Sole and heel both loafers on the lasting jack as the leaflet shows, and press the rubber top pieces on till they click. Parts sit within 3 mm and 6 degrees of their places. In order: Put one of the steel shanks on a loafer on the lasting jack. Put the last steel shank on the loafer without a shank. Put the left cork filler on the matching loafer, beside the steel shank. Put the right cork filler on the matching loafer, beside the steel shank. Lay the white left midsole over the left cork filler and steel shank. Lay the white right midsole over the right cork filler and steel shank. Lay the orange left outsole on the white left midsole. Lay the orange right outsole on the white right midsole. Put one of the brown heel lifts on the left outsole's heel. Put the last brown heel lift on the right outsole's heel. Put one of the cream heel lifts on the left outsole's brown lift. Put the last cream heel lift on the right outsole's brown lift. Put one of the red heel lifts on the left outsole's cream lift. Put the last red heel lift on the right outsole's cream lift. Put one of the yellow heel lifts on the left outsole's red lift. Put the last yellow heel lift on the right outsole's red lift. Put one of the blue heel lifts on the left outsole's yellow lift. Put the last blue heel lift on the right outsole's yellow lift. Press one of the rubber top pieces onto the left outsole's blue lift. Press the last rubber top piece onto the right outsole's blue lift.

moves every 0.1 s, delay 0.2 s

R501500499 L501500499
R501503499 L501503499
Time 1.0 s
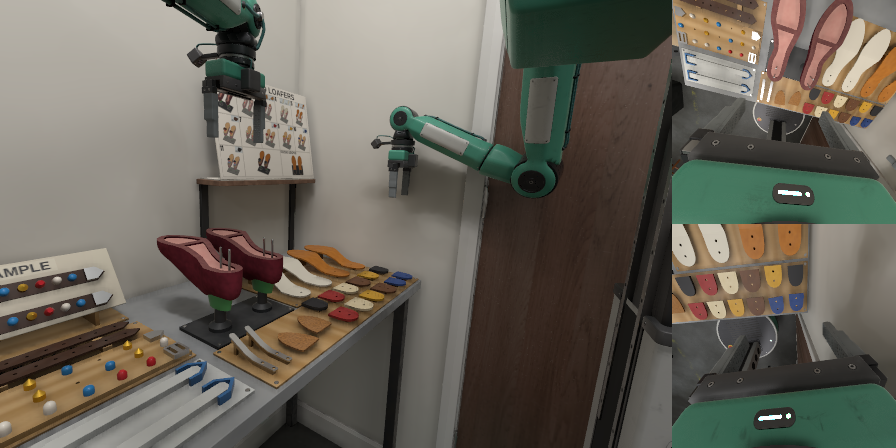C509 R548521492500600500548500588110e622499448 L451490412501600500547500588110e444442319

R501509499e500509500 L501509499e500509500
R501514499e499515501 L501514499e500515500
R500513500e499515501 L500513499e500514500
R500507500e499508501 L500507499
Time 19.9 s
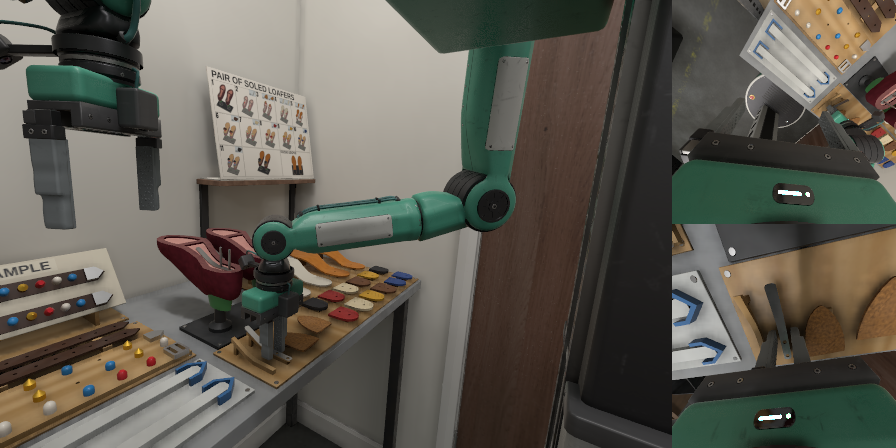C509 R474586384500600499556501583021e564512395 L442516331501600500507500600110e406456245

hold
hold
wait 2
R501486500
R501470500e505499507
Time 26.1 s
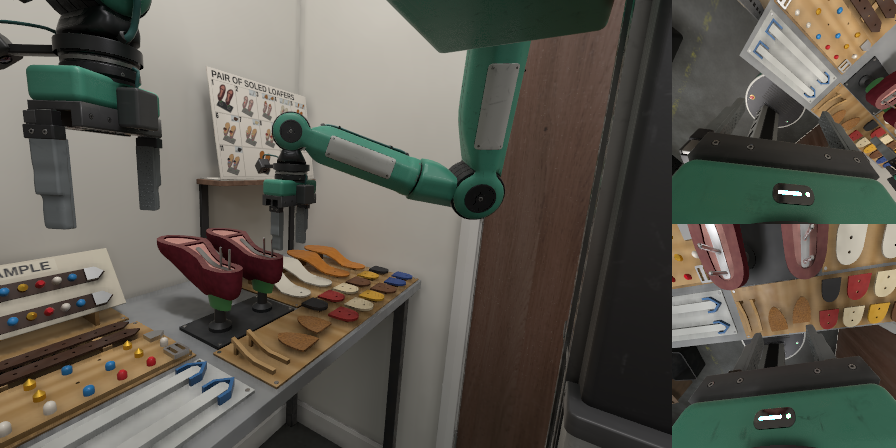C509 R480545403500600499551501586063e572509409 L442516331501600500507500600110e406456245

R513547484
R511543486500499500500
R510537488500499500500
R507526492
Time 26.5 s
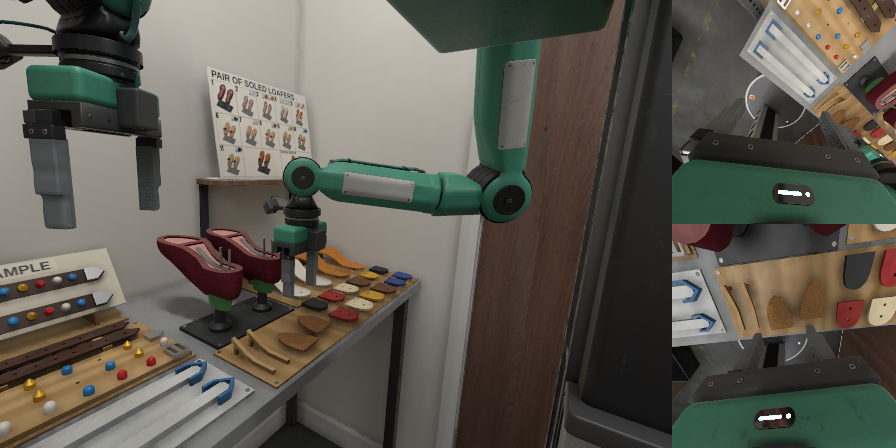C509 R485565396500600499550501587063e578509403 L442515331501600500507500600110e406456245

R505515495
R503507498
R501503499
hold
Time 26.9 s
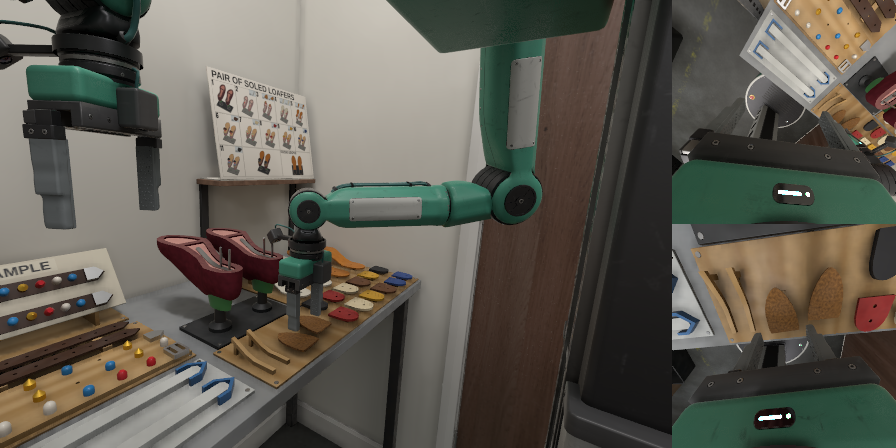C509 R488575392500600499550501587063e579509401 L442516331501600500507500600110e406456245

hold
hold
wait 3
R501513500500501500500
R501524500500502500500
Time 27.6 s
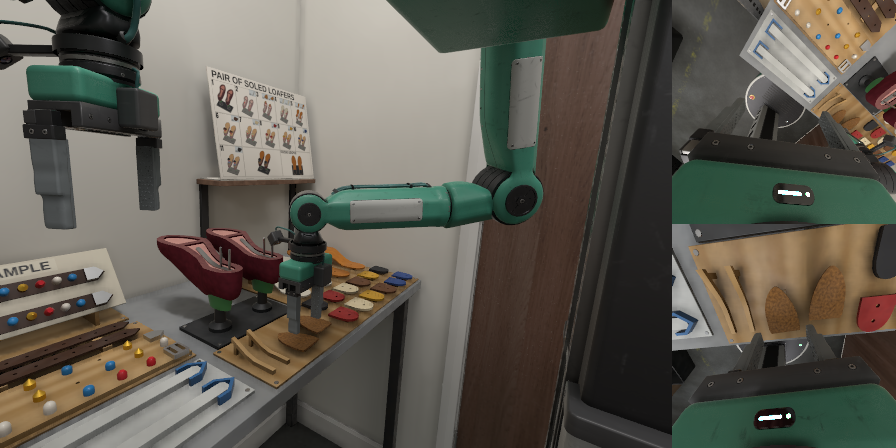C509 R488575392500600499550501587063e579509401 L442516331501600500507500600110e406456245

R501524500
R501518499
R501510499
hold
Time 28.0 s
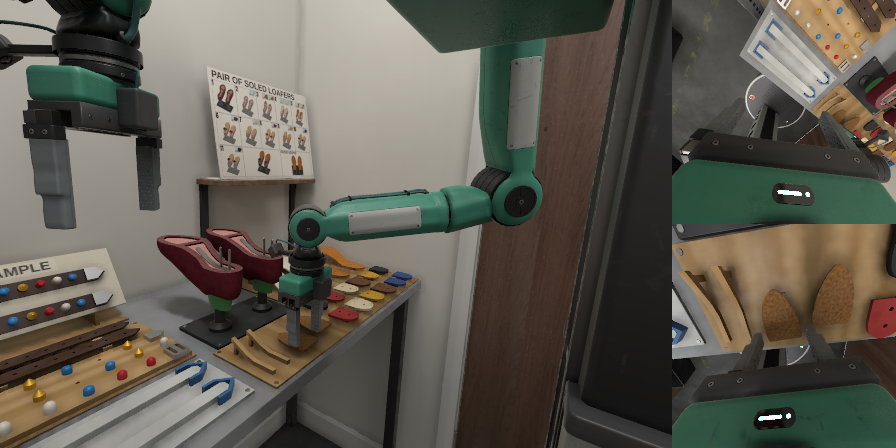C509 R488584392500600499551501586063e578510400 L442516331501600500507500600110e406456245

hold
R501501500500500500480
hold
hold
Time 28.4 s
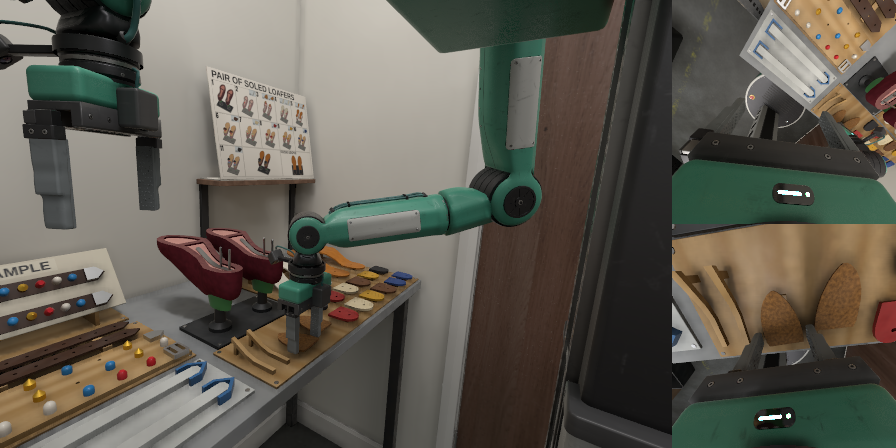C509 R488585392500600499551501586062e578510400 L442516331501600500507500600110e406456245

R501500500
hold
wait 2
R500485500
R499469501
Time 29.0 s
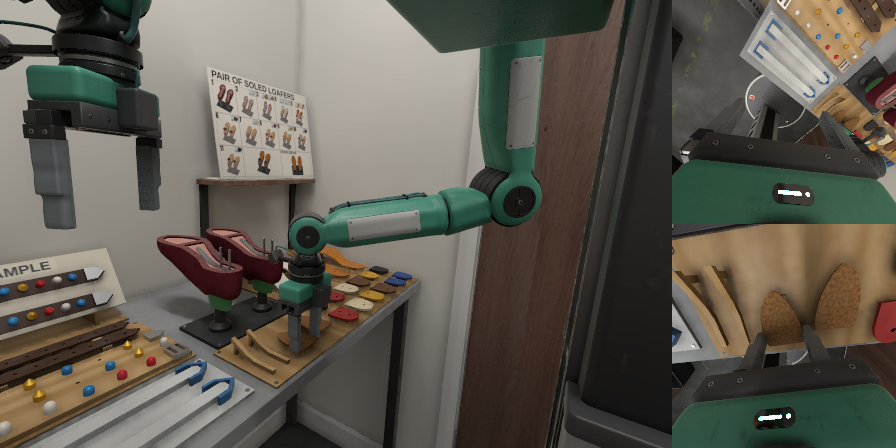C509 R488585392500600499551501586054e578510400 L442516331501600500507500600110e406456245

R496458502e500498509
R492452503
R489449504
R489449504
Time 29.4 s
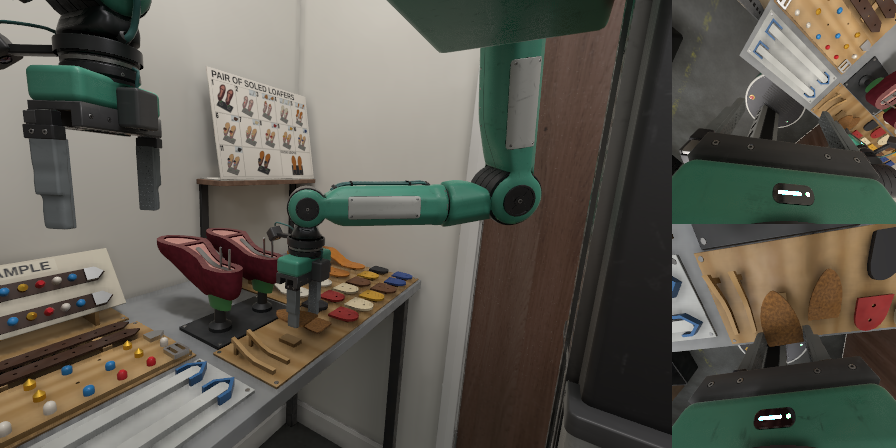C509 R486567393499600499551501586054e578509403 L442515331501600500507500600110e406456245

R487449505
R485452506
R476459510
R466468514500501500500
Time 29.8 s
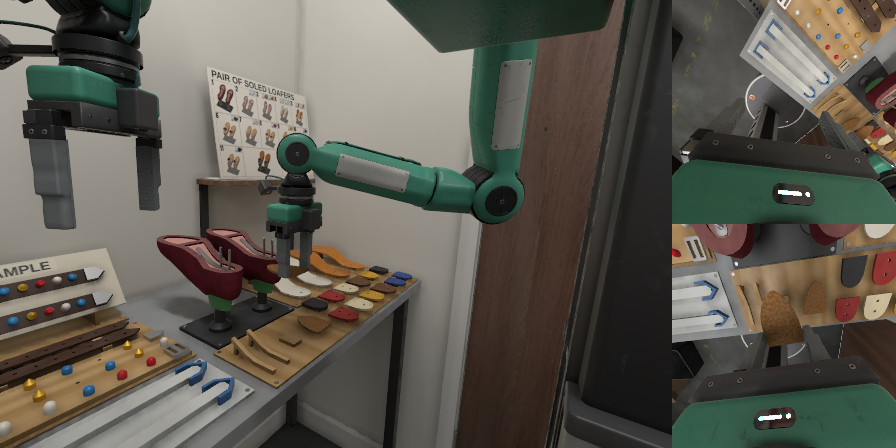C509 R480545396500600499551501586054e570510405 L442516331501600500507500600110e406456245

R458482517
R454494519500501500500
R452500520500502500500
R452503520
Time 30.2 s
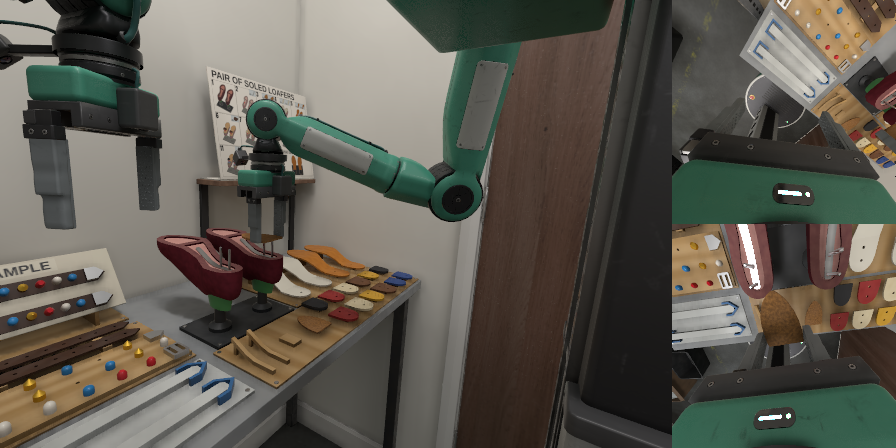C509 R462536404500600499552501585054e550509409 L442516331501600500507500600110e406456245

R453504520
R452503520500501501500
R452503520
R453504520501501501500
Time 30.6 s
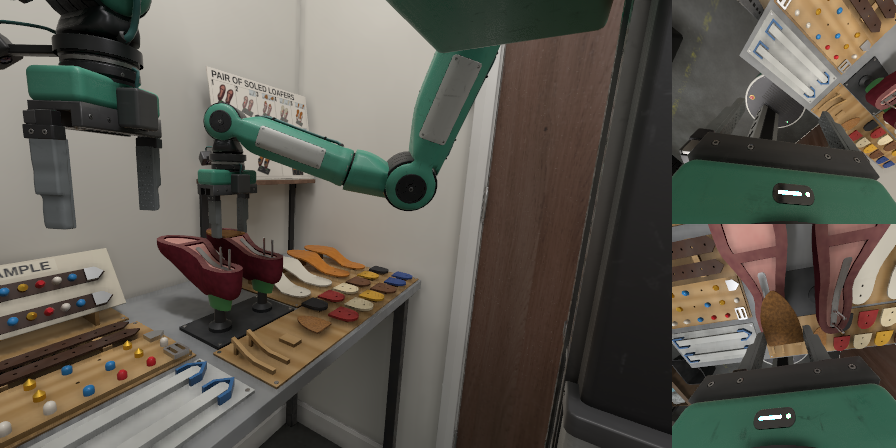C509 R441538413501600499554501584054e530504412 L442515331501600500507500600110e406456245

R458504518501501501500
R465503514
R476502510500501502500
R486501507
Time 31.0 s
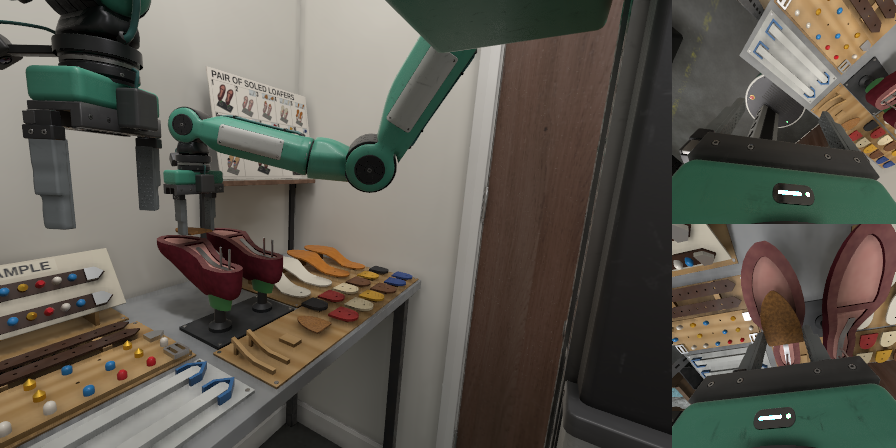C509 R424539421501600499555500584054e517498414 L442516331501600500507500600110e406456245

R494501504
hold
hold
hold
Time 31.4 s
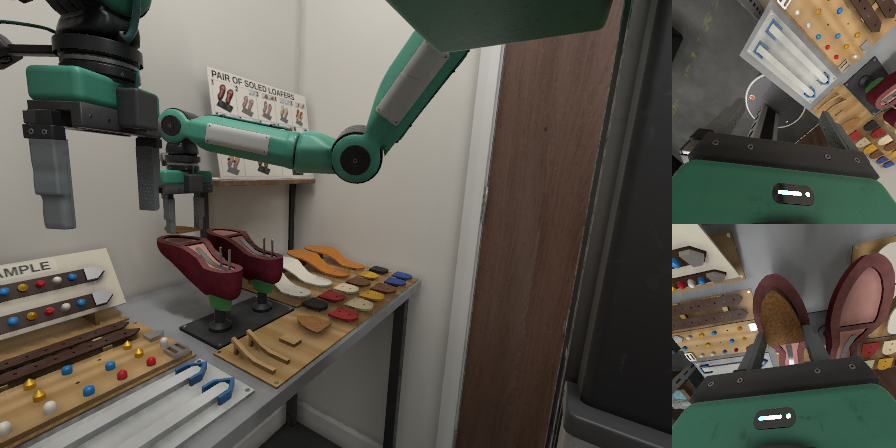C509 R418539424500600499555501583054e510493415 L442516331501600500507500600110e406456245

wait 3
R501507500
R500513500500501500500
R500513499
R501510499
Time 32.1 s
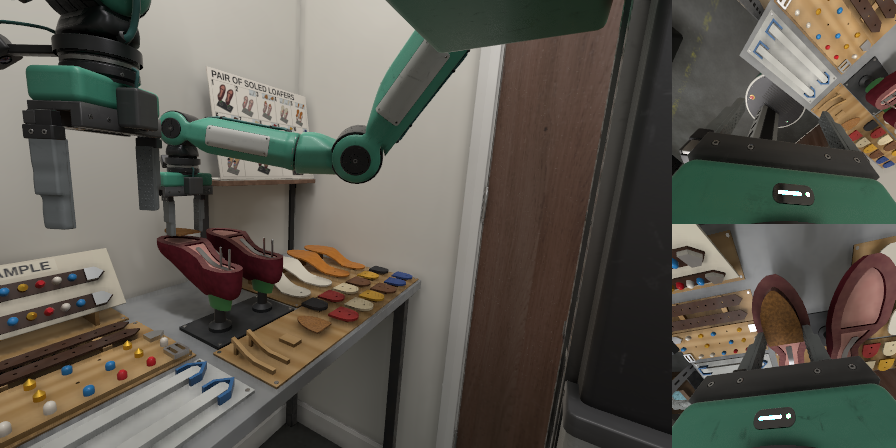C509 R418542424500600499556501583054e510494414 L442516331501600500507500600110e406456245

R502506500
hold
hold
R501501500
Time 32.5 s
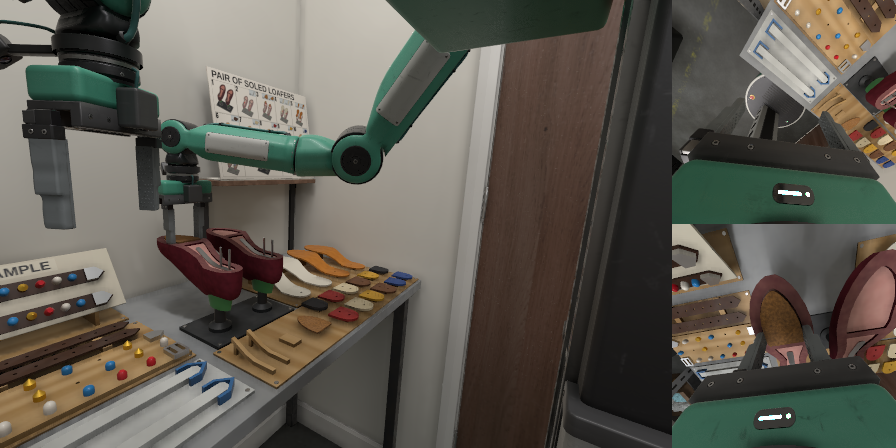C509 R418545423500600499556501583054e510494414 L442515331501600500507500600110e406456245

R501501500500500500510
hold
hold
hold
hold
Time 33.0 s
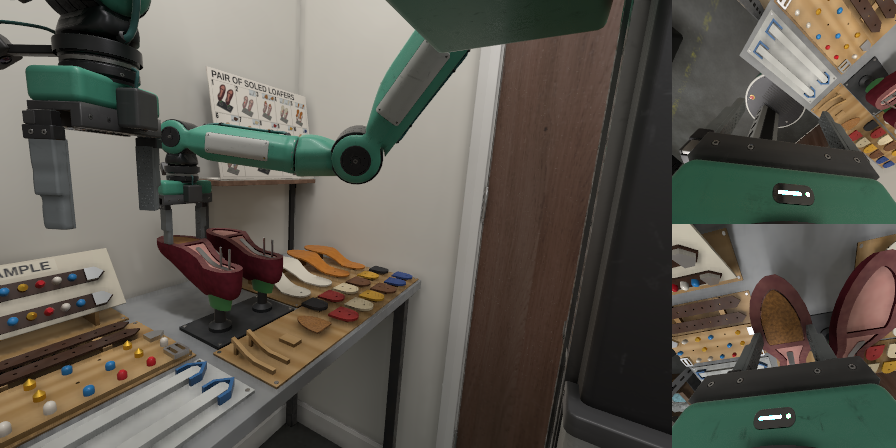C509 R418545423500600499556501583064e510494414 L442516331501600500507500600110e406456245

hold
R502487500
R506475499
R519477496
R534486494e527514506
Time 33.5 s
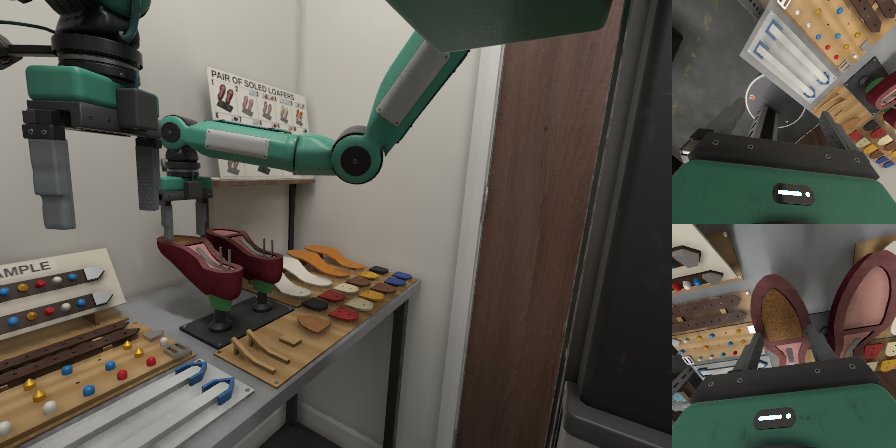C509 R418539423500600500556501583064e511494414 L442516331501600500507500600110e406456245

R545494493
R552498493
R555501492500499499500
R555502491
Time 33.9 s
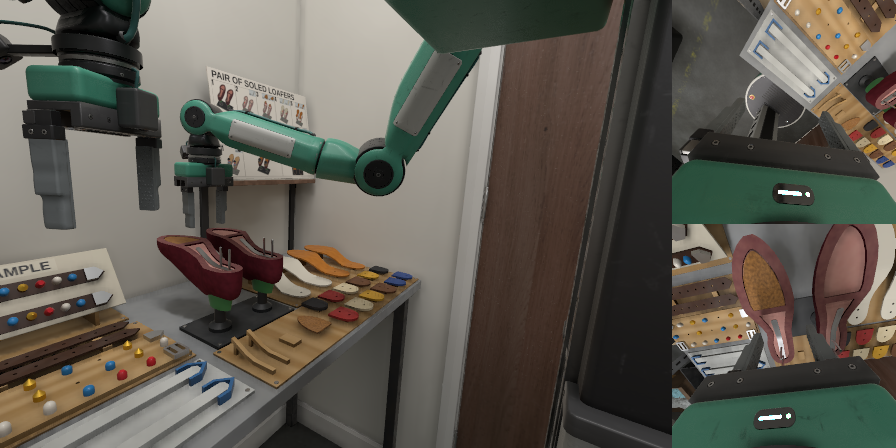C509 R433535421499600500556501583064e521499416 L442516331501600500507500600110e406456245

R554502491
R555502492
R555503492
R554505492500499500500
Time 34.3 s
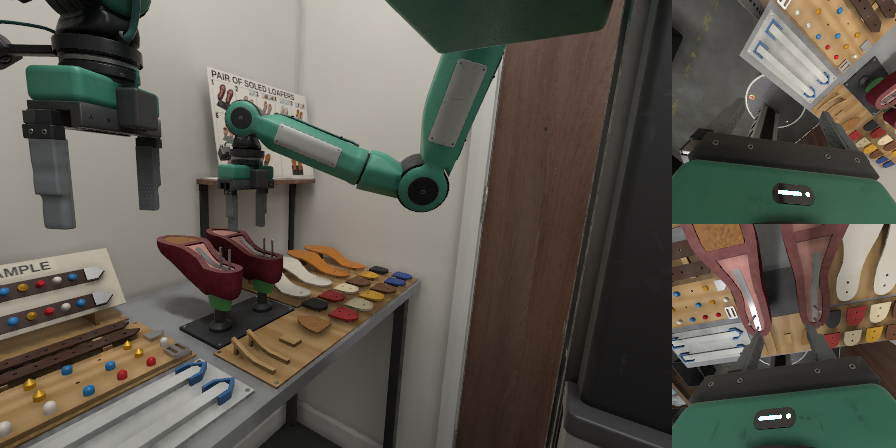C509 R459535416500600500555500583064e548507414 L442516331501600500507500600110e406456245

R551515493
R546526493
R535538495
R525546496
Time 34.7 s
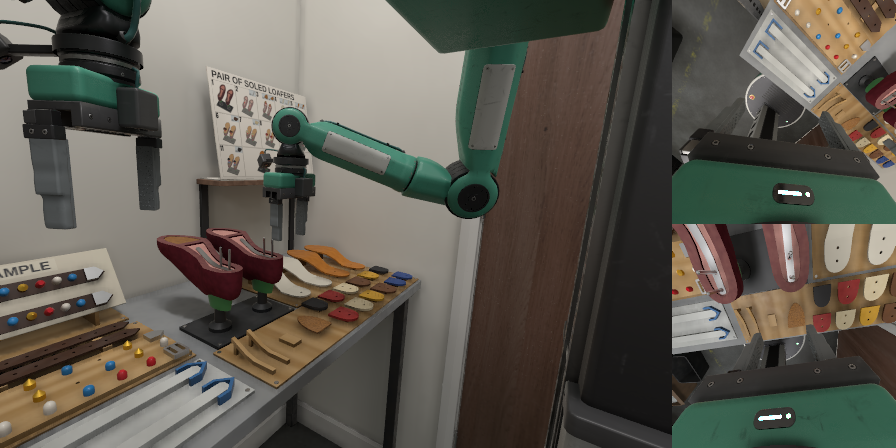C509 R481541412499600500555501584064e571508412 L442515331501600500507500600110e406456245

R520550497
R517550497
R515546498
R513539498
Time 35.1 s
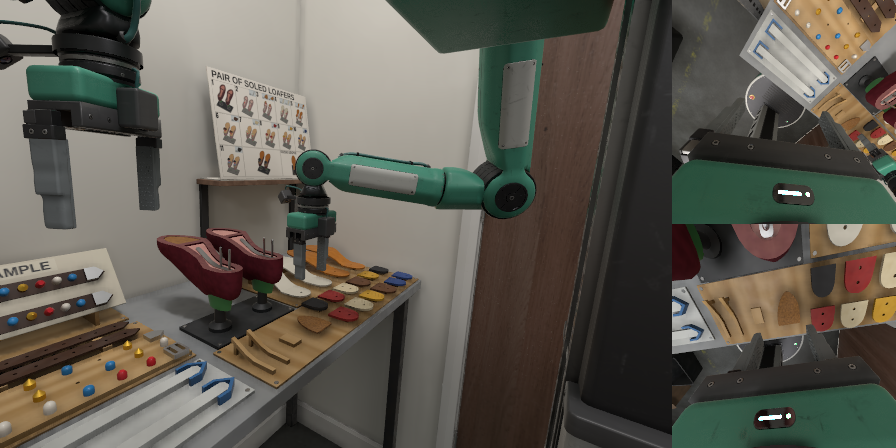C509 R489559411500600499555501584064e581507409 L442516331501600500507500600110e406456245

R509527499
R506517499
R503508499
R501503499
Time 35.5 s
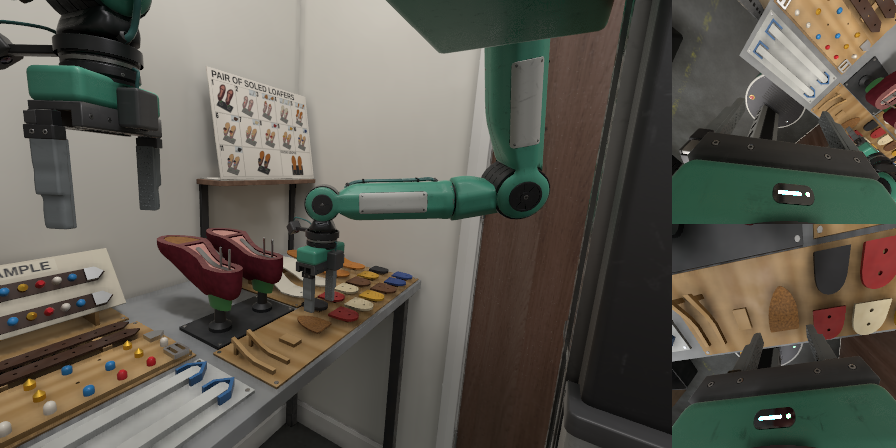C509 R494575410500600500555501584064e586507406 L442515331501600500507500600110e406456245

hold
hold
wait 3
R501513500500501500500
R500524499500502500500
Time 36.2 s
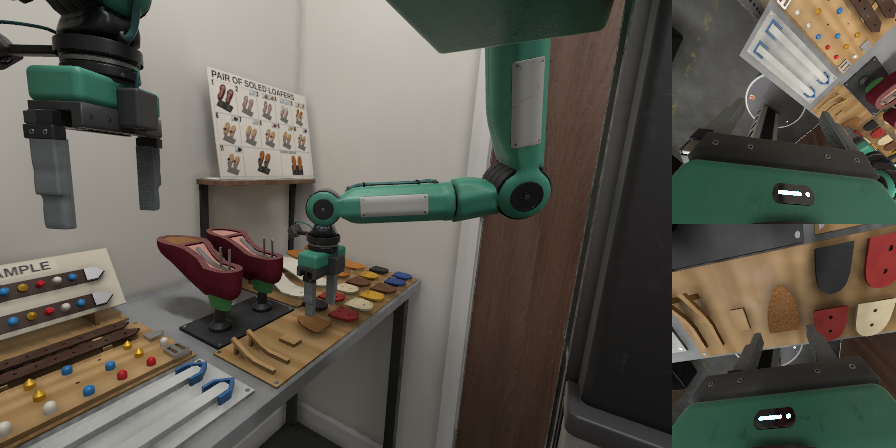C509 R494575410500600500555501584064e586507406 L442516331501600500507500600110e406456245

R500524499500502500500
R500518499
R501510499
hold
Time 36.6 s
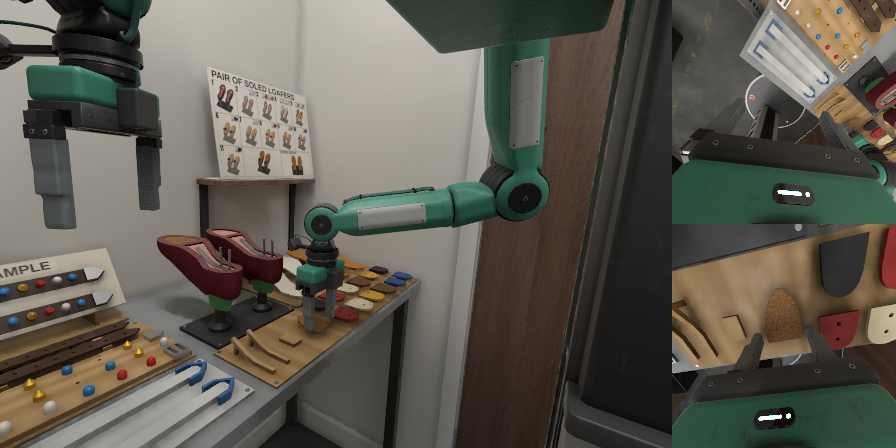C509 R494585410500600499557500582064e584508404 L442516331501600500507500600110e406456245

hold
R501500500500500500479
hold
hold
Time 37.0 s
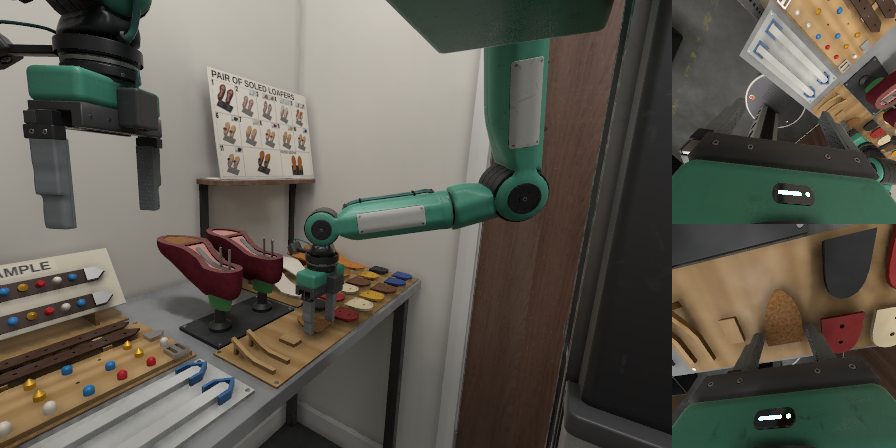C509 R494585409500600499557500582054e584508404 L442516331501600500507500600110e406456245

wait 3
R501486500
R500469500
R498458501
R496453503
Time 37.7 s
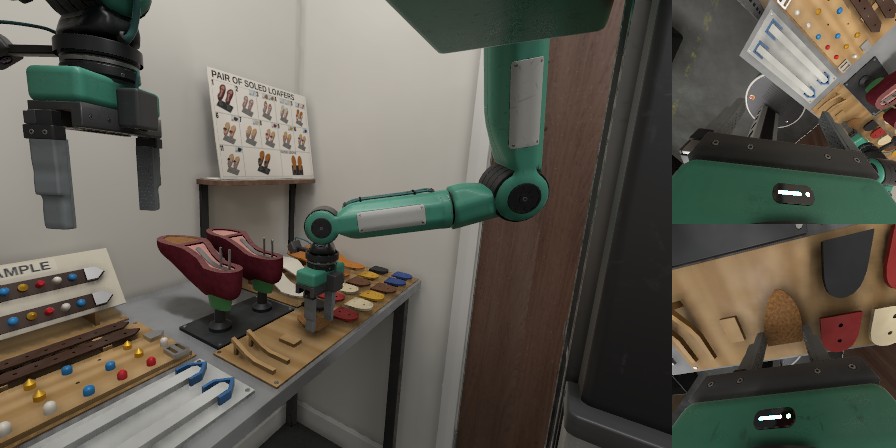C509 R494580410500600500557501582053e585507405 L442516331501600500507500600110e406456245

R495449504e496498512
R494449504e493498513
R493450504
R490452506
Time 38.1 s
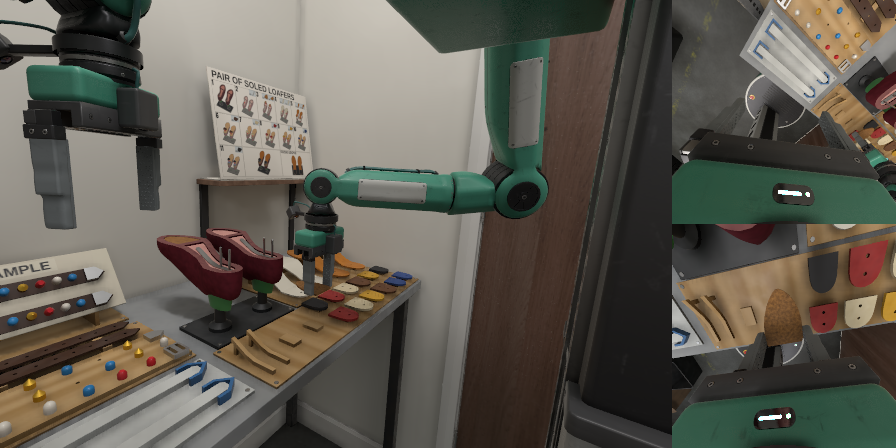C509 R492559411499600500557501582053e584506409 L442516331501600500507500600110e406456245

R481458512
R471467518
R462481522
R458494525500499500500
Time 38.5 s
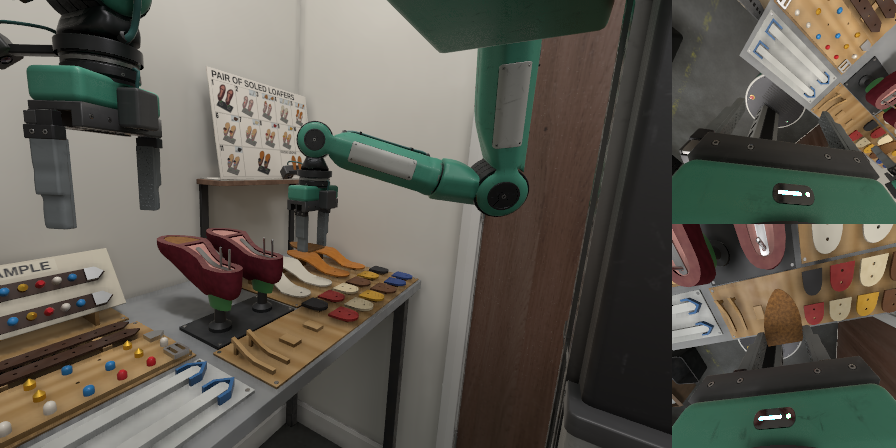C509 R485539416500600500557501582053e573507415 L442515331501600500507500600110e406456245

R457501526
R457503527
R456504526
R456504526
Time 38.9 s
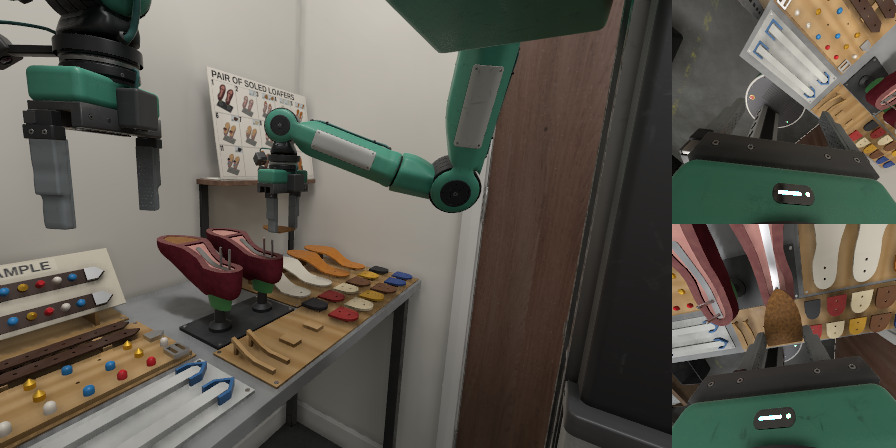C509 R467537427501600499556500583053e553505421 L442516331501600500507500600110e406456245

R457504526
R458503526
R462503523
R469503520
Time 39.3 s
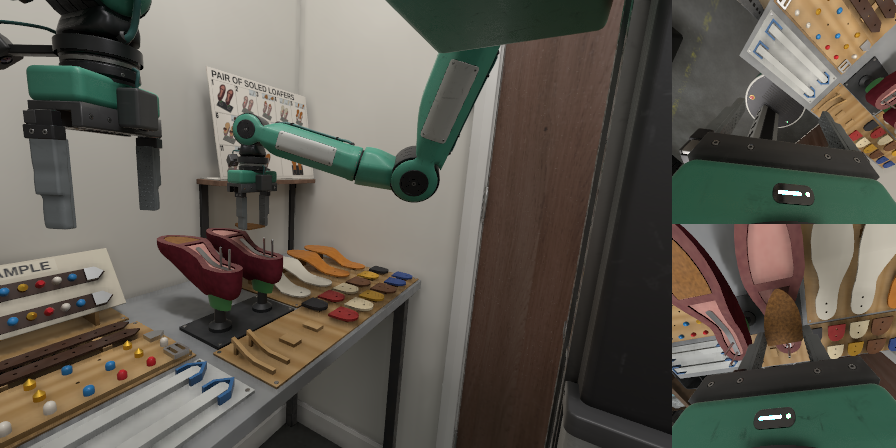C509 R448539439501600499556500583053e535500426 L442516331501600500507500600110e406456245

R478502514
R487501509
R495501504
hold
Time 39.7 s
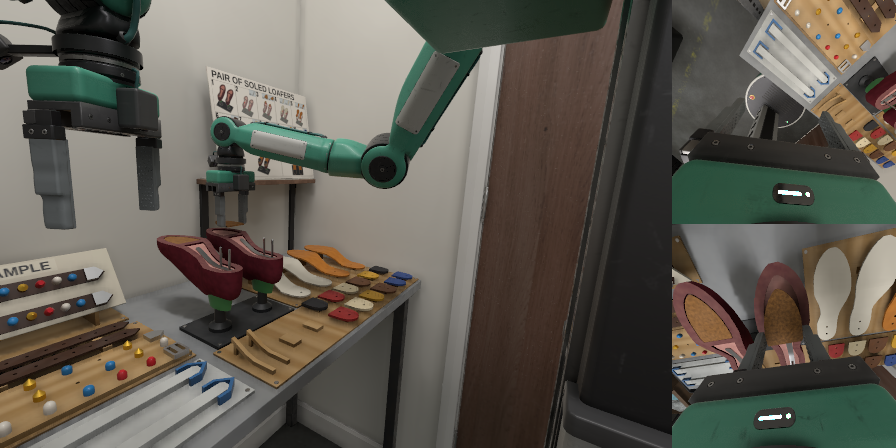C509 R435539448500600499556500583053e524495428 L442516331501600500507500600110e406456245

hold
hold
hold
R500501500500499500500
hold
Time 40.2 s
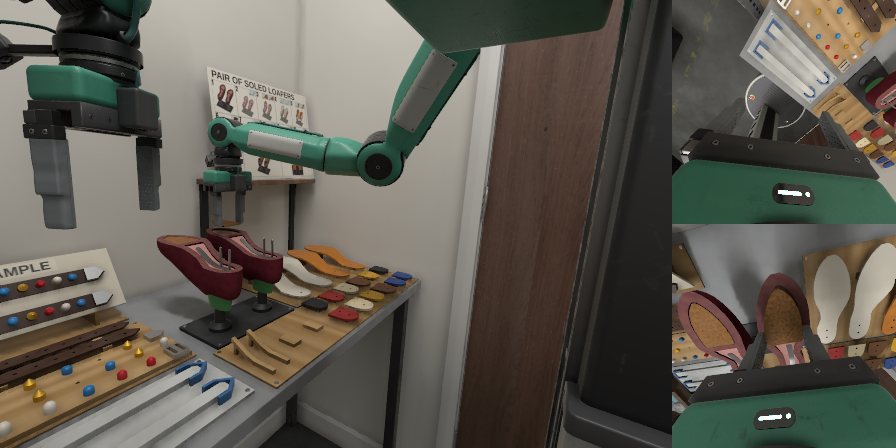C509 R434540448500600500556500583053e524495428 L442516331501600500507500600110e406456245

hold
hold
R501507499
R501513500500501501500
R501513500
